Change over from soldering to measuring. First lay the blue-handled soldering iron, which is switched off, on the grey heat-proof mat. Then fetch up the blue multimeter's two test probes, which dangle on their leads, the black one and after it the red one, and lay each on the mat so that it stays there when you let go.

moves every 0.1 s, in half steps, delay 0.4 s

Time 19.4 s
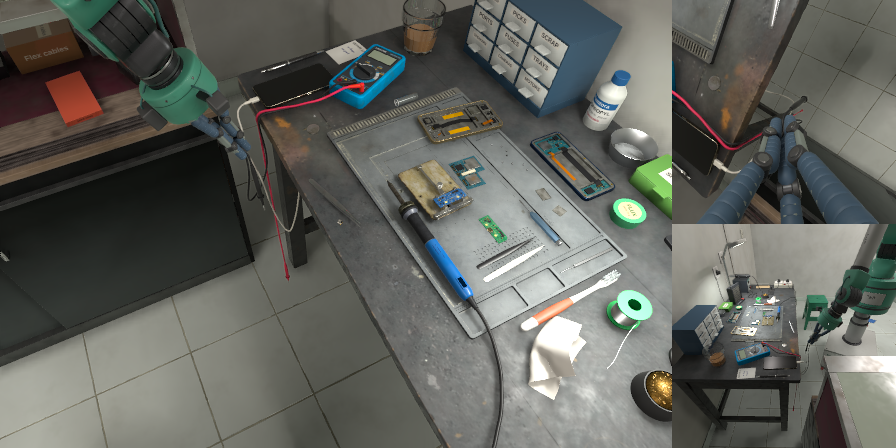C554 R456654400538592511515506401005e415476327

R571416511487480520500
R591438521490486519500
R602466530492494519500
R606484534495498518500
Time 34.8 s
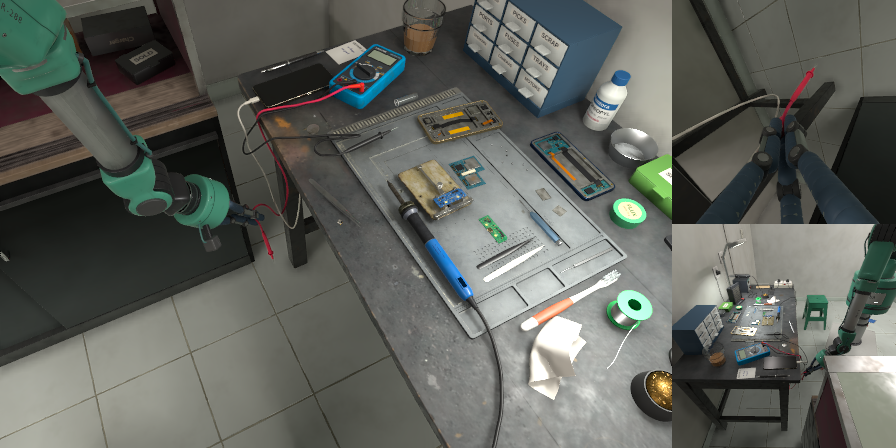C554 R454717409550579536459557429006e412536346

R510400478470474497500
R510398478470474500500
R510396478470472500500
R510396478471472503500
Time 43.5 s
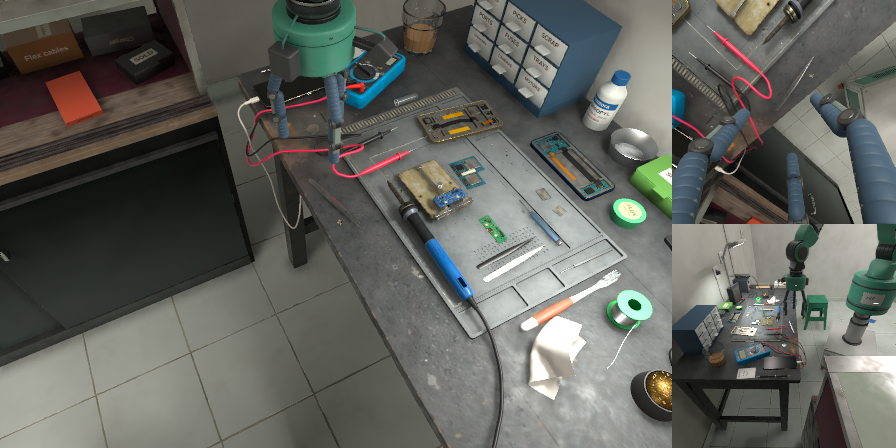C554 R492627381500600501544501410099e443463304

hold
hold
hold
hold
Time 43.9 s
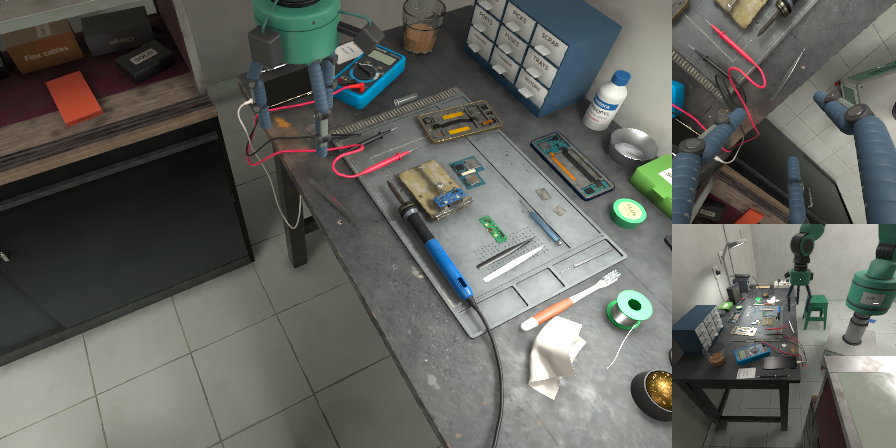C554 R488622379500600500544501410100e440459301

hold
hold
hold
hold
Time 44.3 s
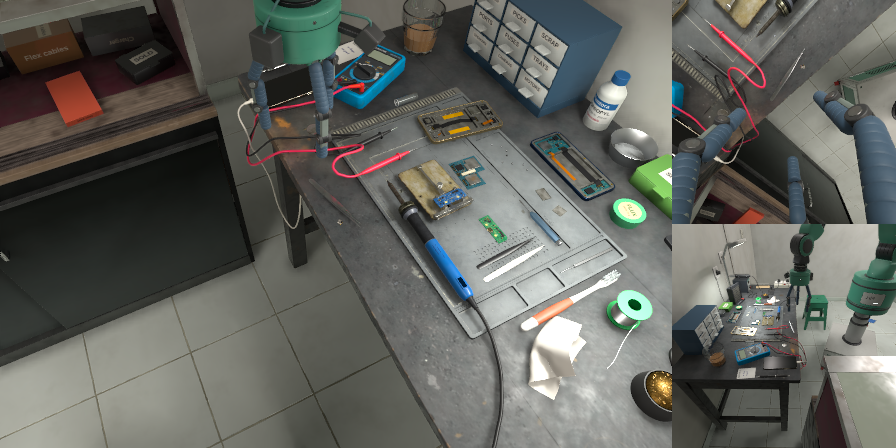C554 R488622379500600500544500410100e440459301

hold
hold
hold
hold
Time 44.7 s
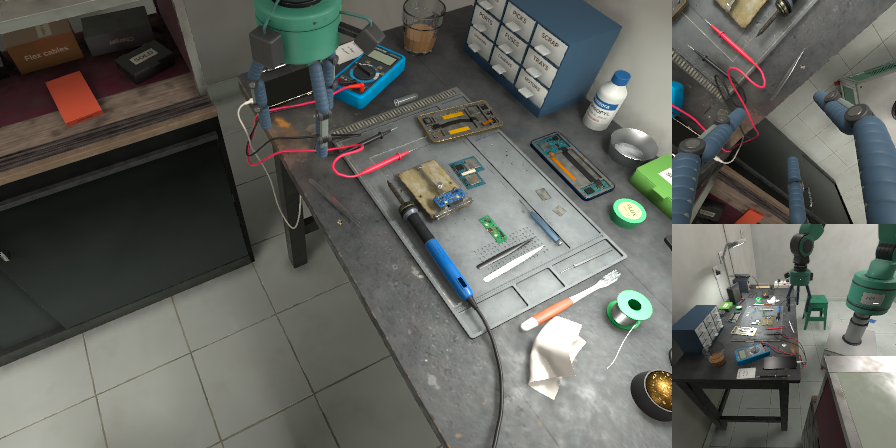C554 R488622379500600500544500410100e440459301

done
